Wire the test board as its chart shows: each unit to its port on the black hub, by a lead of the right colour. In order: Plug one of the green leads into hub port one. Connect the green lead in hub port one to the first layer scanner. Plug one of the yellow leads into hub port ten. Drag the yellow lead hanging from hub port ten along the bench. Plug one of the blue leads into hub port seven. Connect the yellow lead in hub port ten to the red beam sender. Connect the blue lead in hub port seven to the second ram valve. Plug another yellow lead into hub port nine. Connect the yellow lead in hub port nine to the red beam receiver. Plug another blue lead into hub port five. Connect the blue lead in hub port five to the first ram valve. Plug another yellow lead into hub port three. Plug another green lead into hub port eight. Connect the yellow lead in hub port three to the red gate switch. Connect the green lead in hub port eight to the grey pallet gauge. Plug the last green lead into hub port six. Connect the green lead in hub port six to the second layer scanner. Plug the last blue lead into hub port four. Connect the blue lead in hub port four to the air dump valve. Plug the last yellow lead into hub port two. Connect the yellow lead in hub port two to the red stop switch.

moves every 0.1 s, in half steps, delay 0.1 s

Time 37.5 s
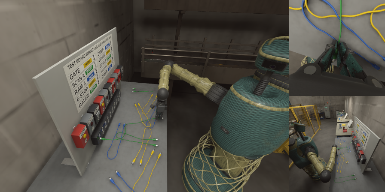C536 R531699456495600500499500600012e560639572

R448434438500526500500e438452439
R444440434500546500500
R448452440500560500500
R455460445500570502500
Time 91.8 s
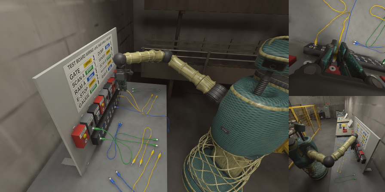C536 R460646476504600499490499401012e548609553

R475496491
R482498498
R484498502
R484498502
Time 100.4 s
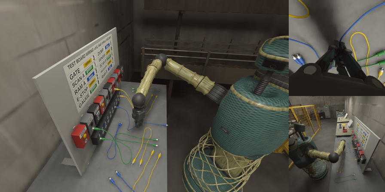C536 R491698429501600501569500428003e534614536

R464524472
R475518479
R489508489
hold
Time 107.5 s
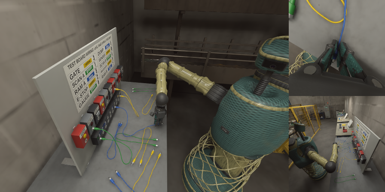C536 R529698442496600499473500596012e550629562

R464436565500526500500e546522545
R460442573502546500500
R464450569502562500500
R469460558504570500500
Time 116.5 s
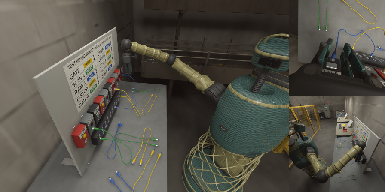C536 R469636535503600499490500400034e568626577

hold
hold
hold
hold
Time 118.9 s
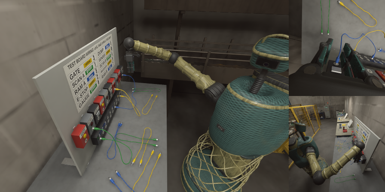C536 R471636540504600499487500401034e573620581

R491502459500494500500 B507500481
R489502457500494500500 B508500480
R487502455498492500500 B508500479
R486502451498492500500 B509500479
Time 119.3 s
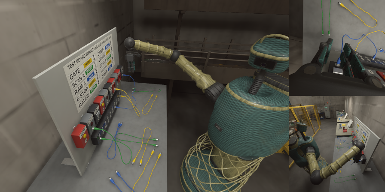C536 R472636541504600500487501401034e576615582

R486502451500492500500 B509500478
R484502448500492500500 B509500477
R484502448498492500500 B509500477
R484502448498490500500 B509500476
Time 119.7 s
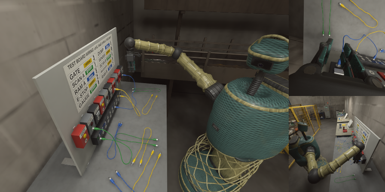C536 R473636542505600500486501401034e579610583

R483502446498490500500 B510500476
R483500440500492500500e475484477 B510500476
R480498436500492502500 B509500476
R484496435500490502500 B509500476
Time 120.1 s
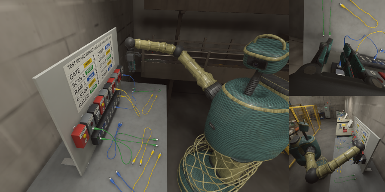C536 R473637543505600500486500401034e581606584

R484494435500490500500 B510500476
R480500436500490500500 B510500476
R479502440498490500500 B509500477
R483500442498490500500 B509500477
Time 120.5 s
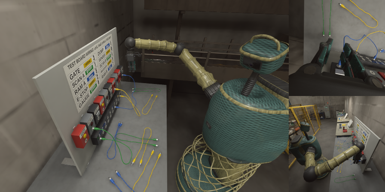C536 R473637543505600500486501401034e582600583

R485496439500492500500e471486477 B509500478
R480498438500492500500 B509500479
R481500442500492502500 B508500479
R483500446500492502500 B508500480
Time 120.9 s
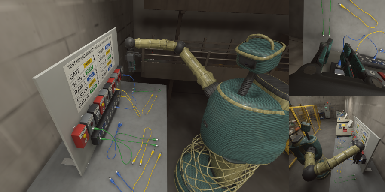C536 R473636542505600500486500401034e582596583

R486498447498492500500 B508500481
R481498446498492500500e471490479 B507500482
R482500450500492500500e474492481 B506500484
R484498454500492500500e475488479 B506500485
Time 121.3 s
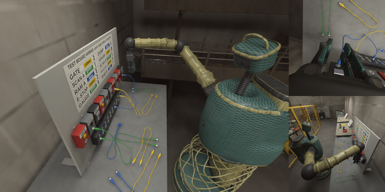C536 R472636541504600499487500401034e582593582

R485498456500494500500e478490481 B506500486
R485498460500494500500 B505500488
R488500463500494500500 B504500489
R490498467 B504500490
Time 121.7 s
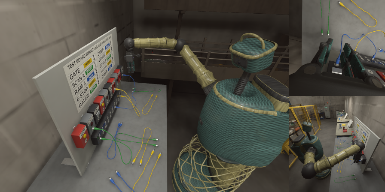C536 R471636540505600500488500401034e581590581

R490498469498496502500 B503500492
R489500473498496500500 B503500494
R491500477500496500500 B502500495
R492498481
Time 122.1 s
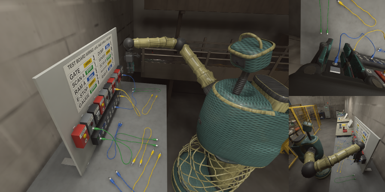C536 R470636538504600499488500401034e580589579

R496498486500498500500 B501500499
R495498489500498500500
R493500491
R497498492
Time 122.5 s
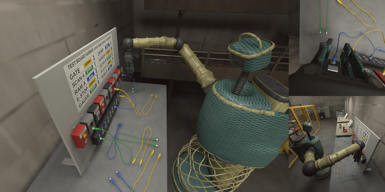C536 R469636536504600499489500401034e578588578

hold
hold
hold
hold
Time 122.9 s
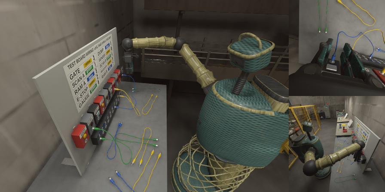C536 R468636535504600499489500401034e578588578

hold
R516506496
R534516496500502500500
R558526495500510500500
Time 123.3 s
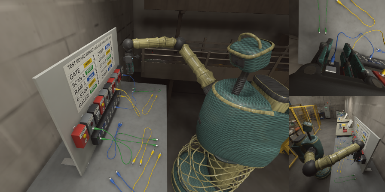C536 R472638535504600500489500401034e581588580

R575536491500522502500e560520543
R579538490500542502500e564522543
R575534491500562502500e561518537
R569532492502570502500e558514531
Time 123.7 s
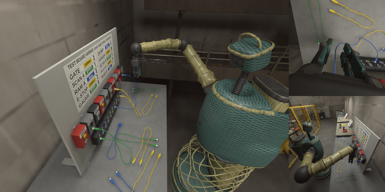C536 R489646533502600499459500409034e594592589

R566530492502572504500e553512526
R564532492502574502500e551512524
R562532493502574502500e545514521
R562532493504572502500e545514519
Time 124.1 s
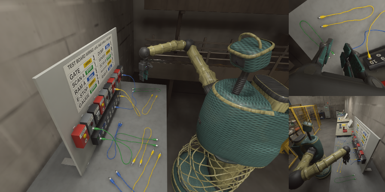C536 R503654532499600501416499445034e606595594

R564532492504572502500e542514517
R564534492504574500500e538514516
R562536493504572500500e534514514
R564542494504570500500e536518516
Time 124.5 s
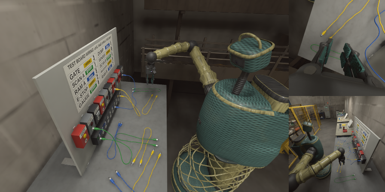C536 R517662531499600505400499498034e615599598

R568548492504566500500e534524516
R568556492502546498500e531544522
R562562493502526498500e524576531
R540556495e513566525
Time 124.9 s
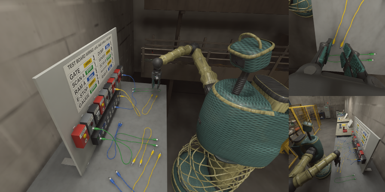C536 R531674529501600506406499534034e622610604

R518542498
R506520497
R502504496
hold
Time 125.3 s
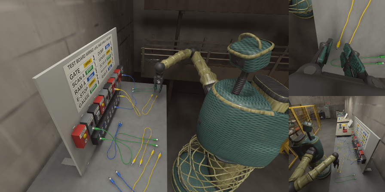C536 R534680529502600507406499534034e622614605

hold
hold
hold
R500496498
R500496496
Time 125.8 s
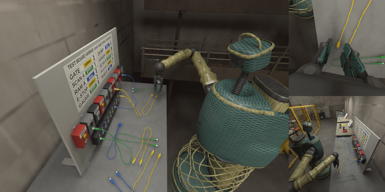C536 R534680529502600507406499534034e622614605

hold
R500498498
hold
hold
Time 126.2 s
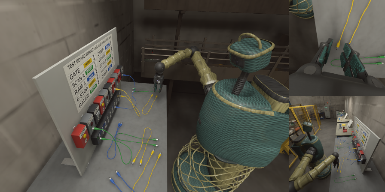C536 R534680529502600507406499534034e622613605

R496510502500500500489
R491524505
R489544505500502500500
R488562503
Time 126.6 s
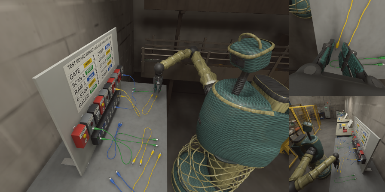C536 R532685530502600506406500535023e620614605

R492568503
R496566500e484522504
R500550500e490518503
R500534500e496508502
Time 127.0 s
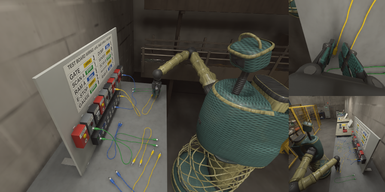C536 R531699530502600507406500535023e617617605

R500522498
R502518498
hold
hold
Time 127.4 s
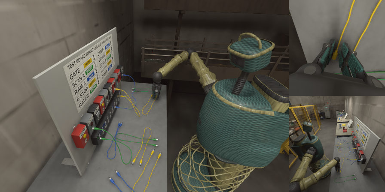C536 R531703530502600507406499535023e616617605

R500504500500500500490
R500504500500500500490
R500504500500500500490
R500502500500500500486
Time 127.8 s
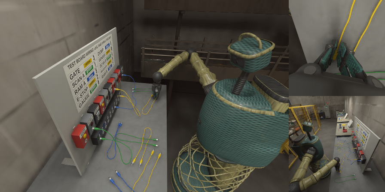C536 R531703530502600506406500535013e617618605

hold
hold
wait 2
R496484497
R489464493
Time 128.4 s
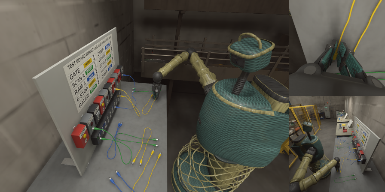C536 R531703530502600506406500535012e616617605

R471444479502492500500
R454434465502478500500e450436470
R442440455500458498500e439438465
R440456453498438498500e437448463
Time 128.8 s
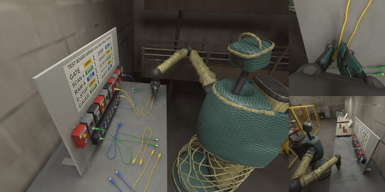C536 R523690525501600507403499523013e607605599

R438466455498428500500e439458465
R440474455498426502500e444468467
R440478453500426502500e442476467
R438482453500426502500e442482467
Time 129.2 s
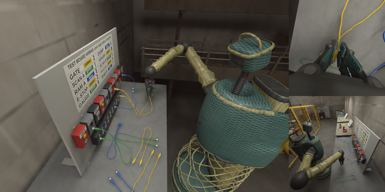C536 R510683515498600507405500469013e593596590

R436486455498426500500e444488469
R436488455498426500500e444494470
R436490455498426502500e444498469
R432492458498426502500e446502470
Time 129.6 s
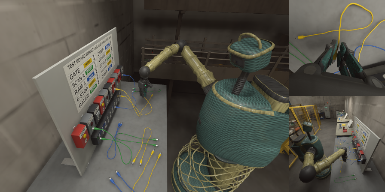C536 R495680504495600504437500423012e580594583

R426496459500428502500e442506467
R419500459500434502500e435508462
R411506462498454502500e432510458
R410512471498476502500e436510455
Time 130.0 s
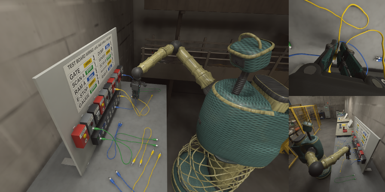C536 R478679495494600501483500401012e565596573

R430518486e452512466
R455518497
R480508502
R494502501500500502500
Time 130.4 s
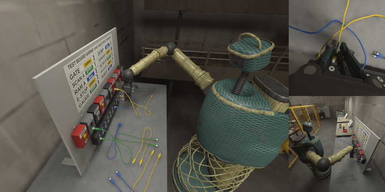C536 R465683492493600500490500401012e557597568

hold
hold
hold
hold
R502500502
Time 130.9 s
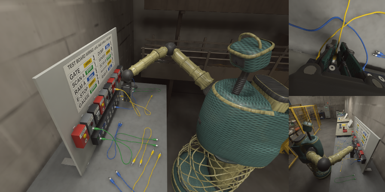C536 R465683492492600500490500401012e557597568

hold
hold
hold
R485496494
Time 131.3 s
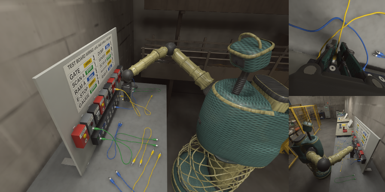C536 R465683492492600500490500401012e557597568

R473494491
R473496493
R480498498
R484498502
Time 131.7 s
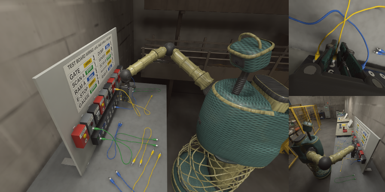C536 R460682491493600501490500401012e554597565

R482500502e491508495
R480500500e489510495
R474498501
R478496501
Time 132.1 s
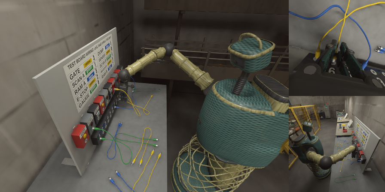C536 R457683492494600500490500401013e552598563

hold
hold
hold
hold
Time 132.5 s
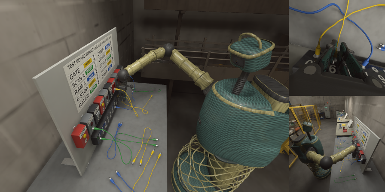C536 R455682491492600500490499401012e552598564

hold
R514498498
R534498498
R564500496e534494528
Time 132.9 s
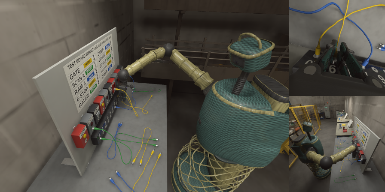C536 R457682491492600500490500401012e554597565

R590498495e547494541
R607490499e560490547
R617484504e569490550
R622486507e575496551
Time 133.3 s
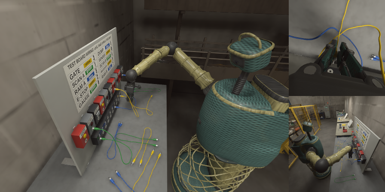C536 R478681491491600501490500401012e567595575

R618496510e572504550
R608526509e558516545
R592556509e539526536
R567578506e517534526
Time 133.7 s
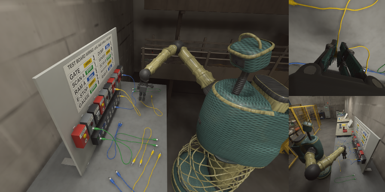C536 R502684493491600501490500401012e580598585

R543582503e500534516
R522566501e493524507
R512544499500500500521e492516503
R506522499
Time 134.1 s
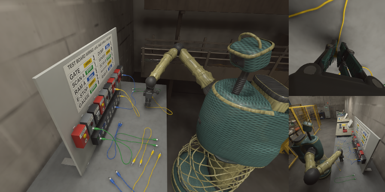C536 R510700494492600501490500401013e579604587

hold
hold
hold
hold
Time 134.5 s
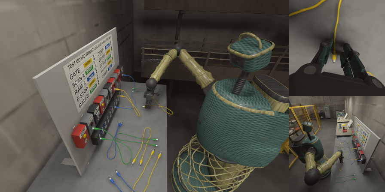C536 R511702494492600501490500401034e579604587

hold
hold
hold
R500500498
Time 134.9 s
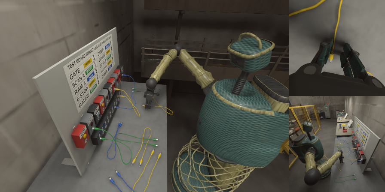C536 R511702494492600501490500401034e579604587

hold
hold
hold
hold
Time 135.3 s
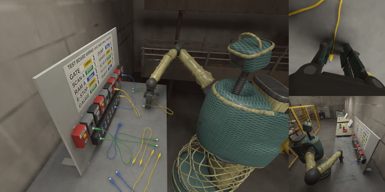C536 R511702494492600501490500401034e579604587

hold
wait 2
R500484498
R504468498
R522458497
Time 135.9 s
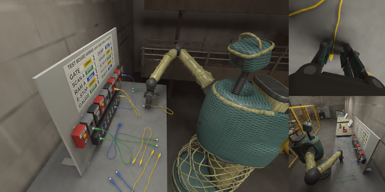C536 R511699494492600500490500401034e580603587

R538454497e534492512
R534456500e532496512
R516466502
R486484502
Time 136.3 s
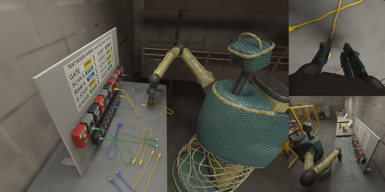C536 R517690494492600500490500401034e587601590

R464502504
R464518504
R478524503
R492514499
